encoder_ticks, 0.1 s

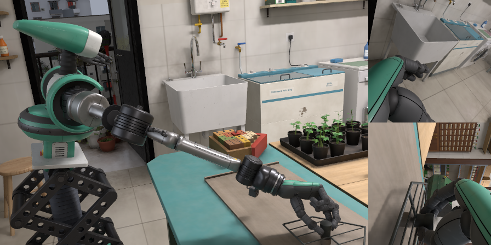R joints 95 75 -117 47 21 -16 43, 514 -839 833, 1 -78 -63, 98 -13 17, 17, tips 16 29 124, 23 60 125, 7 62 125, -10 40 63, -21 39 57. L joints 5 50 84 131 78 -102 79, 323 484 1175, 76 -47 -45, -50 -87 7, 96, tips 15 12 123, 21 -106 124, 4 -106 125, -13 -107 122, -28 -104 102. Torso joints 187. Base. Camera -52 -1352 1324, 38 88 -28, 90 -42 -8
3125,2898,722,2580,2290,1869,2532,17,16,29,124,23,60,125,7,62,125,-10,40,63,-21,39,57,2100,2615,3002,3534,2932,884,2947,96,15,12,123,21,-106,124,4,-106,125,-13,-107,122,-28,-104,102,187,0,0,2048

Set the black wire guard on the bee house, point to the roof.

3205,2936,705,2633,2368,1839,2408,2,16,47,118,22,50,121,5,53,121,-10,40,61,-20,39,54,2100,2615,3003,3534,2932,883,2946,96,15,12,123,21,-106,124,4,-106,125,-13,-107,122,-28,-104,102,188,0,0,2048
